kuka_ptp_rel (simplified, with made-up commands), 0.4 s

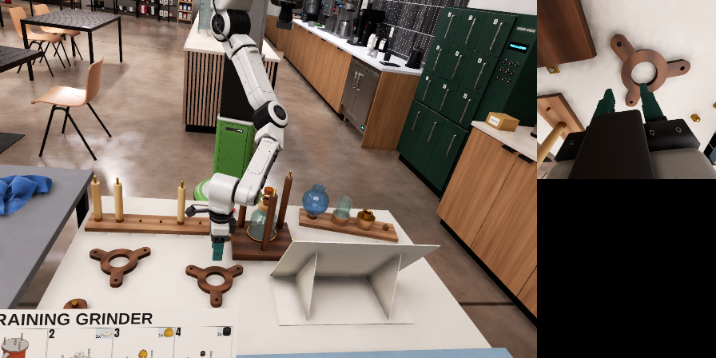R joints -54 47 85 59 -50 -73 -114, 817 119 88, -1 0 -100, 96 27 -1, 46. Torso joints 603. Base. Camera 1677 271 818, -88 -3 -47, -11 98 15

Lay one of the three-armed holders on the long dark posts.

PTP_REL {A1 2.14, A2 -1.15, A3 -1.33, A4 -4.48, A5 0.35, A6 2.64, A7 1.47}
